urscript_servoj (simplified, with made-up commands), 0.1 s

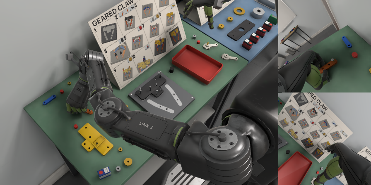R joints 85 73 -85 122 64 -63 45, 461 -279 182, -1 0 -100, 98 17 -1, 96, tips 15 -12 123, 21 106 124, 4 106 125, -13 107 122, -28 104 102. L joints 65 14 -76 44 39 -103 131, 578 265 -4, 0 1 -100, 21 -98 -1, 4, tips 18 -33 106, 18 -60 108, 6 -44 67, -10 -40 60, -21 -39 54. Torso joints 387. Base. Camera 16 492 915, 40 -40 -82, -70 -71 0
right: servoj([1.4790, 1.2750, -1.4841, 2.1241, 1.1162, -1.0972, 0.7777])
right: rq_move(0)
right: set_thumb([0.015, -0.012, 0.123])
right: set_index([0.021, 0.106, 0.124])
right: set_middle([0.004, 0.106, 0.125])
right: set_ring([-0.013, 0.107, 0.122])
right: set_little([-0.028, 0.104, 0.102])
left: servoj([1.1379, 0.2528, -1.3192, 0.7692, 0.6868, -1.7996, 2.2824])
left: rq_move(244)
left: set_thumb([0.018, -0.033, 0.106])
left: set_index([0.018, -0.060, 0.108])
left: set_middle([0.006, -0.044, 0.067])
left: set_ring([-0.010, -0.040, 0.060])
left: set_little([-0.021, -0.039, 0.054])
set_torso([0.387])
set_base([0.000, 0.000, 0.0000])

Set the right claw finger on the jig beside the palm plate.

right: servoj([1.4792, 1.2757, -1.4839, 2.1253, 1.1161, -1.0977, 0.7782])
left: servoj([1.1558, 0.2815, -1.3056, 0.8393, 0.6927, -1.8525, 2.2845])
left: rq_move(255)
left: set_thumb([0.017, -0.036, 0.105])
left: set_index([0.018, -0.056, 0.106])
left: set_middle([0.006, -0.044, 0.064])
left: set_ring([-0.010, -0.041, 0.058])
left: set_little([-0.021, -0.040, 0.052])
set_base([0.000, 0.000, -0.0002])
